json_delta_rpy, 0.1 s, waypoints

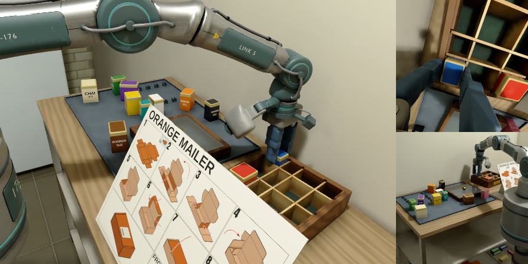R 788 -119 76, 0 0 -100, -96 -26 0, 43. Base. Camera 295 -666 565, 38 77 -51, 91 -42 4

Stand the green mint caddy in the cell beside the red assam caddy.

{"arm": {"position": {"x": -0.8, "y": -0.6, "z": 14.2}}, "base": {"forward": -0.4, "left": -1.0, "turn_left": 0.0}}
